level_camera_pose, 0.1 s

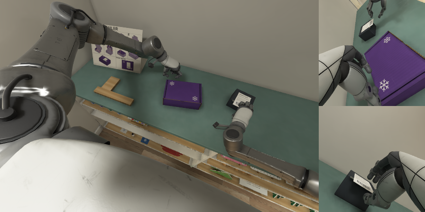R 448 602 357, 45 68 58, 42 -73 54, 34, tips 15 26 134, 25 75 135, 6 76 135, -11 76 131. L 78 559 572, 4 99 13, -98 2 18, 21, tips 15 -24 123, 17 -77 124, 7 -47 80, -11 -43 72. Base. Head 24 57. Camera 700, 0 84 54, 100 0 0
R612650339545568558542427554034t500500500i500500500m500500500r500500500 L519640393504599513402502518021t500500500i500500500m500500500r500500500 B500500500 E500500

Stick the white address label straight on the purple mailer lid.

R612651339546566559540425553033t500501500i500499500m500499500r500499500 Li500500499m499500500r500500499
